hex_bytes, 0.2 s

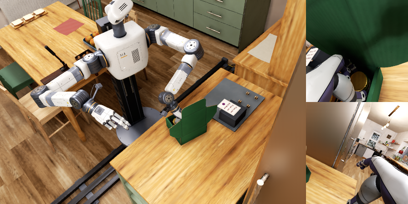R -258 936 712, 54 83 -15, 62 -51 -60, 96, tips 15 -12 123, 24 105 124, 6 106 125, -10 40 66, -21 38 62. L 33 1219 856, -6 98 -20, -95 0 30, 34, tips 15 -13 124, 15 -79 126, 6 -45 63, -10 -42 56, -22 -41 51. Base. Camera 1288, -9 74 66, 99 12 0

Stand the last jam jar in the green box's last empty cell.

8008008008008008000008008008008008008008008008008008008008008008007FE80A8038008008009937FA8548067FA7A2806800800800800800800800800800800800800
